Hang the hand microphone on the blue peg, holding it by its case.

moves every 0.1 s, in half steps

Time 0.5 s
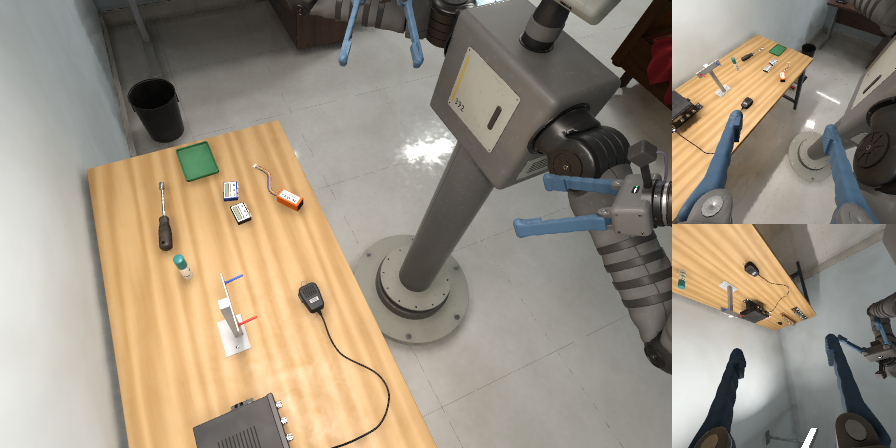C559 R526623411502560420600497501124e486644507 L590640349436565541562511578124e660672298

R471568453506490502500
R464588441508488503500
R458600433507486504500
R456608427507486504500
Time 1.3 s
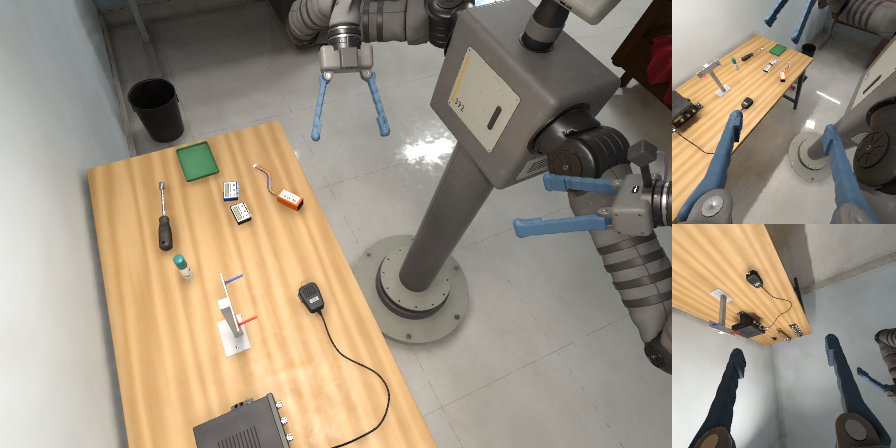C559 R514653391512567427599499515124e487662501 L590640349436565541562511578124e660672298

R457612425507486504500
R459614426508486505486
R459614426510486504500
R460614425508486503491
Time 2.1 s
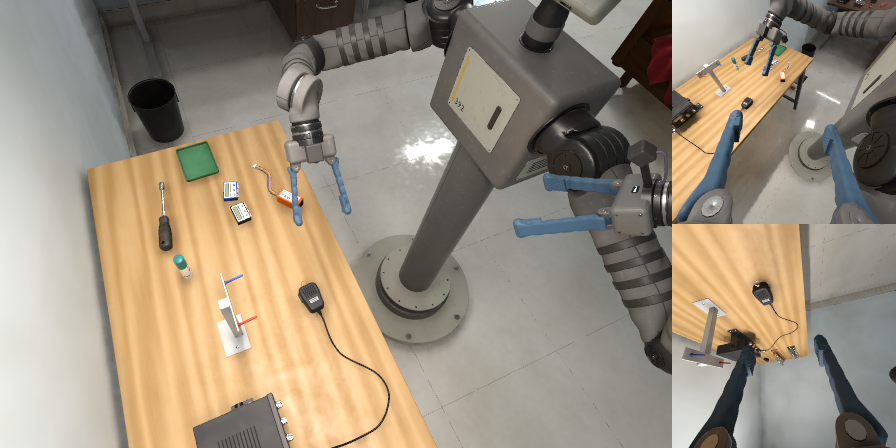C559 R502689367522573436595500532093e490675485 L590640349436565541562511578124e660672298

R471618427508486505500e517532428
R474618426508486505500
R478618427508486505500
R483616430507488504500
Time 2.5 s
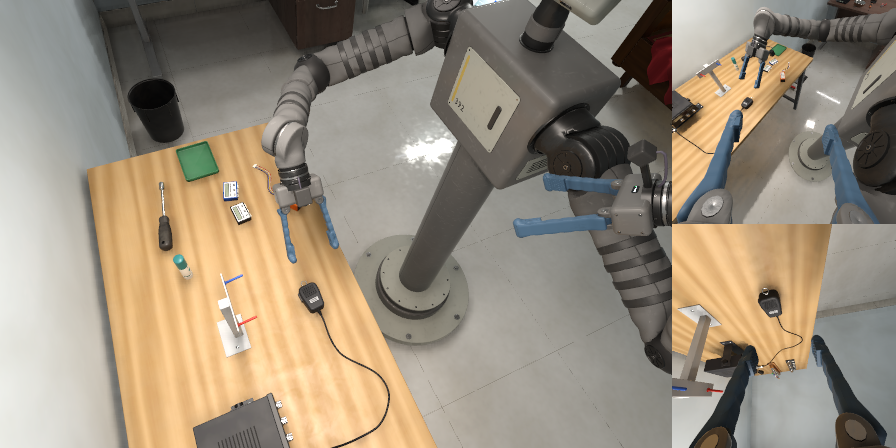C559 R498708355526577441592500540085e493679473 L590640349436565541562511578124e660672298

R490608437507488504500
R497594448505490503500
R501574461505492503500
R503552473
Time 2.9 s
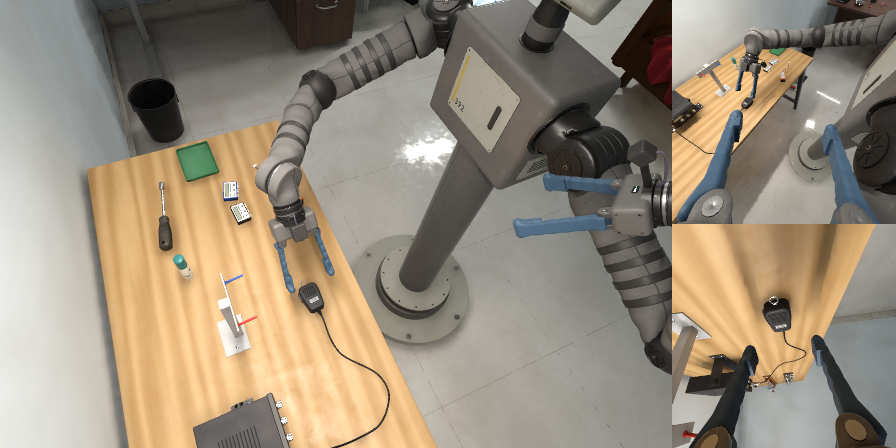C559 R497725346529579446589499546085e497682462 L590640349436565541562511578124e660672298

R504530483
R503516492
hold
hold
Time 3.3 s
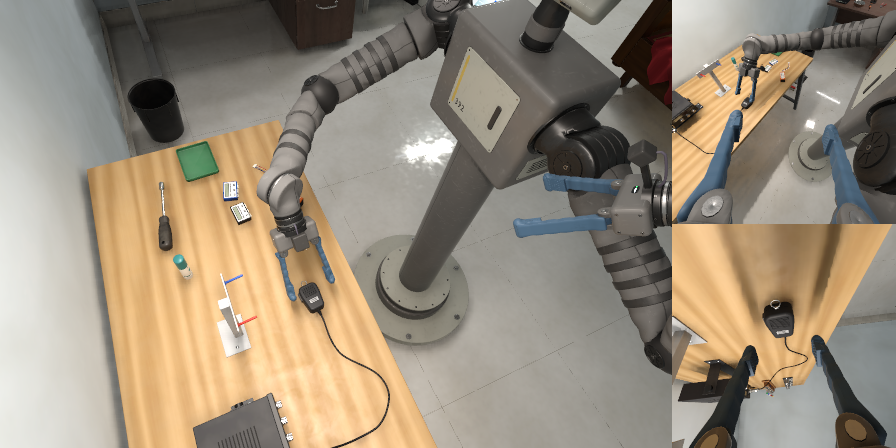C559 R497729344528580447588500547085e498683460 L590640349436565541562511578124e660672298

hold
R499500497
R502510494500498500500
R505524489
R509544482500496500500
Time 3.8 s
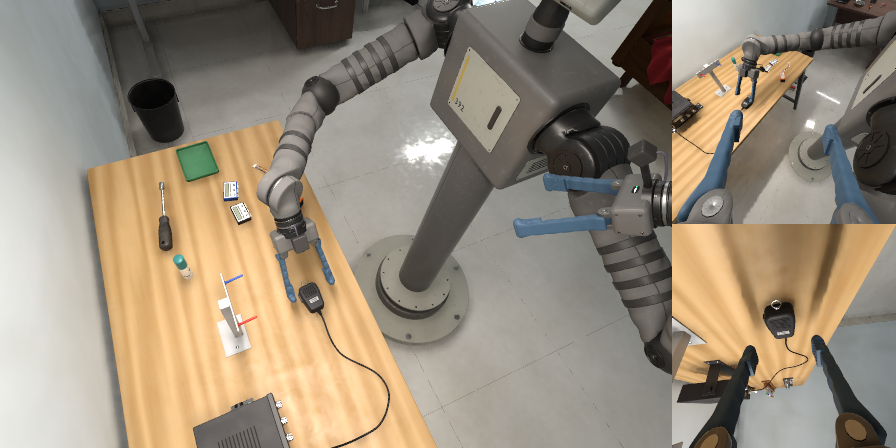C559 R497730343529580447588500547085e498683459 L590640349436565541562511578124e660672298

R513556475500496500500
R513560475
R513552475
R509538482
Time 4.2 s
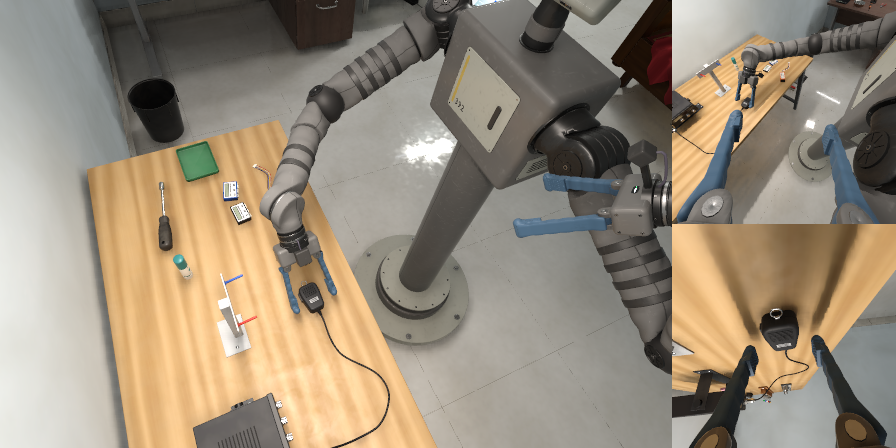C559 R499739339530580448587500549085e502686454 L590640349436565541562511578124e660672298

R508526488
R504516493
hold
hold
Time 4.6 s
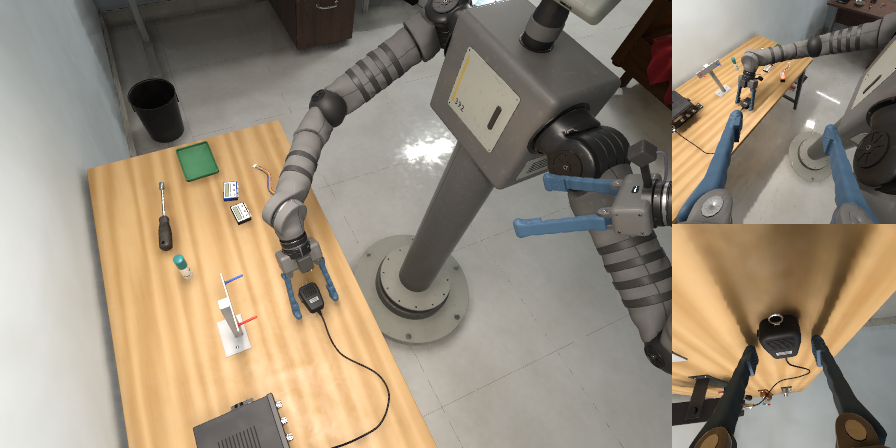C559 R500742338530580447587500549085e503687452 L590640349436565541562511578124e660672298

R500500500500500500460
R500500500500500500460
R500498500500500500460
R500500500500500500460
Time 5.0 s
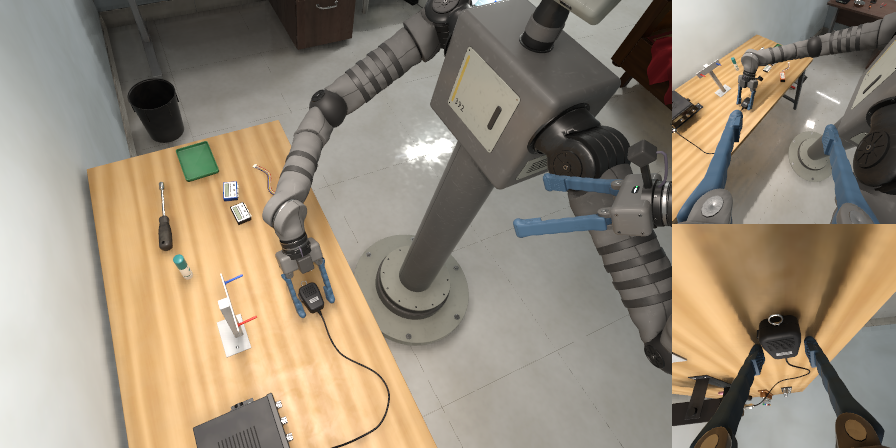C559 R501742338530580447587500549050e503687452 L590640349436565541562511578124e660672298

R500500500500500500460
R500500500500500500460
R500500500500500500460
R500500500500500500490
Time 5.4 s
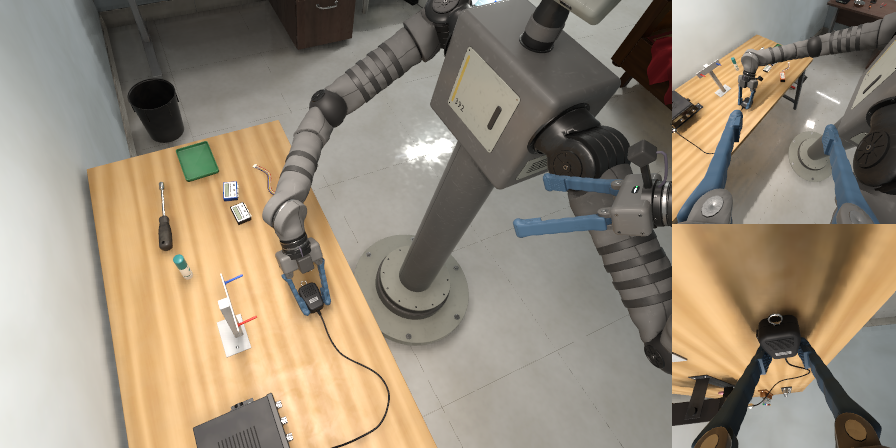C559 R500742338529580448587500549041e503687452 L590640349436565541562511578124e660672298

R500500500500500500490
R500500500500500500490
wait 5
R500492500502498501500
R499484502502496504500
R497476501504492509500e493484493
R496476502505486518500
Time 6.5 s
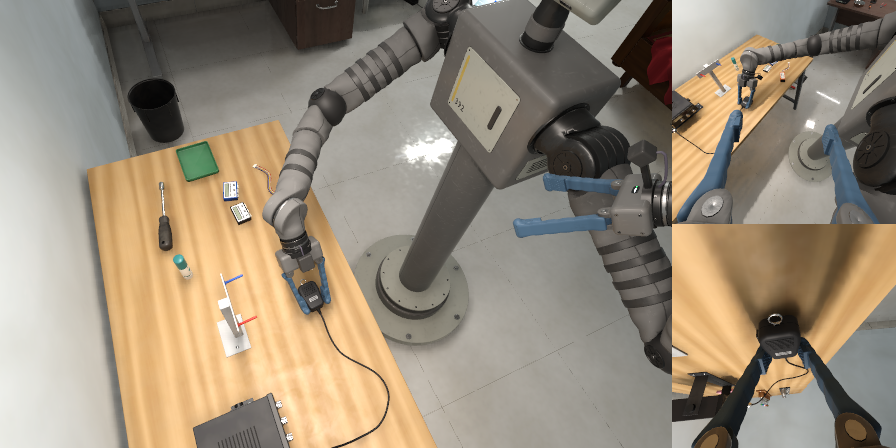C559 R500740338529581449586502551041e503686452 L590640349436565541562511578124e660672298

R492474502509480527500
R491472504513476532500
R488472504513474535500
R487472506514472537500
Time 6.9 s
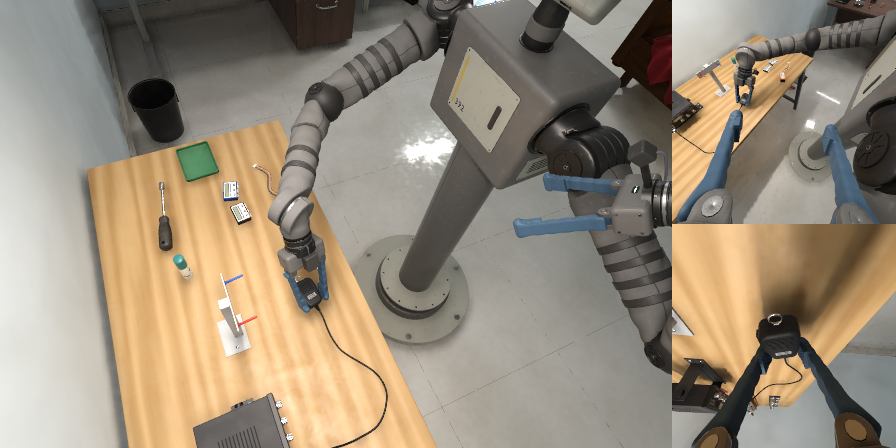C559 R499736338520588457577513562041e501679449 L590640349436565541562511578124e660672298

R484472506514472537500
R482472505514470537500
R482472505514470537500
R480474506514470537500
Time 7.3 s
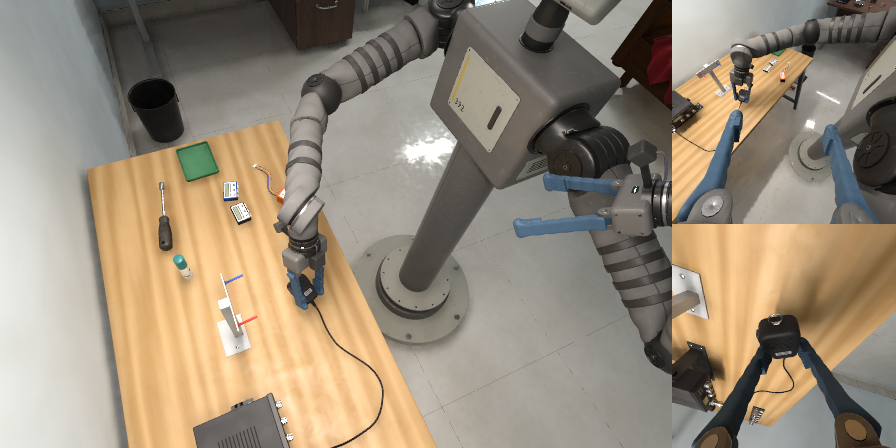C559 R496731339507594466562523575041e499670445 L590640349436565541562511578124e660672298

R477474507513472539500
R476476508513472539500
R474478507513472539500
R475478506514472537500
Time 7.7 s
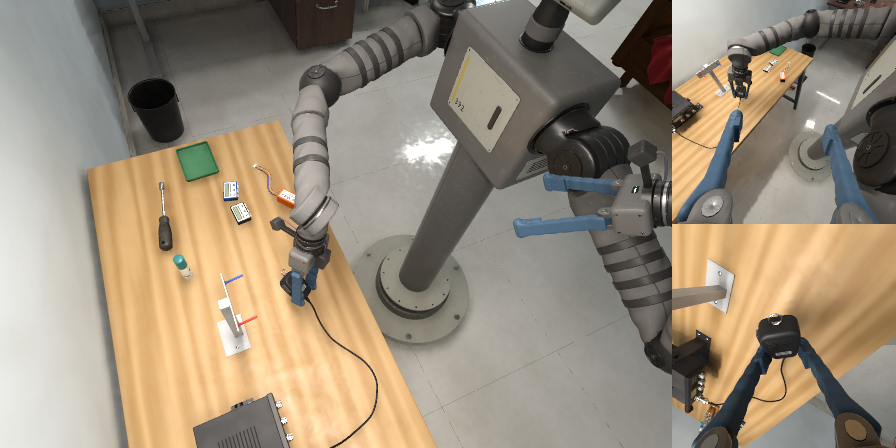C559 R492728340491596472543529585041e498662442 L590640349436565541562511578124e660672298

R472478506516472539500
R472478506516472539500
R470480507514470537500
R471482505514470537500
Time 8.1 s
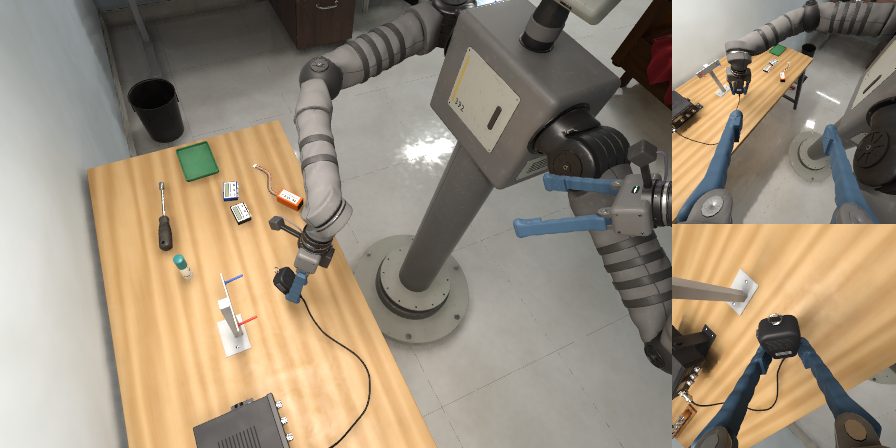C559 R488725341475594477523529593041e498654439 L590640349436565541562511578124e660672298

R469482504514470537500e502470489
R469482504513472539500
R469484504513472539500
R466486505513472539500e504462490
